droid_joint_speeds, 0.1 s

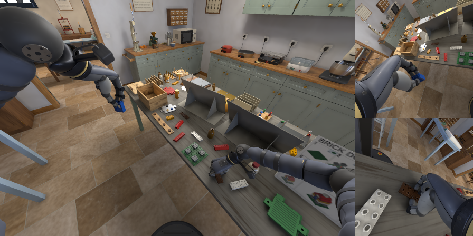R joints 51 54 -90 87 111 -49 -90, 410 -228 -4, 0 0 -100, -20 98 0, 17, tips 17 24 107, 17 67 107, 6 44 74, -10 40 66, -22 39 59. L joints 94 55 -56 123 80 -100 55, 462 203 481, 1 0 -100, -99 14 -1, 10, tips 15 -33 124, 25 -58 126, 6 -59 125, -10 -43 56, -22 -42 51. Torso joints 793. Base. Head 0 43. Camera 133 0 710, 73 0 -68, 0 -100 0

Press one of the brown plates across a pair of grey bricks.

[0.00, 0.00, 0.00, 0.00, 0.00, 0.00, 0.00, 0.99, 0.000, 0.043, -0.009, 0.005, -0.034, -0.013, 0.000, -0.002, -0.024, 0.000, -0.002, -0.024, 0.004, 0.000, -0.015, 0.00, 0.00, 0.00, 0.00, 0.00, 0.00, 0.00, 1.00, 0.000, 0.000, 0.000, 0.000, 0.000, 0.000, 0.000, 0.000, 0.000, 0.000, 0.000, 0.000, 0.000, 0.000, 0.000, 0.000, 0.000, 0.000, 0.00, 0.00, 0.00]
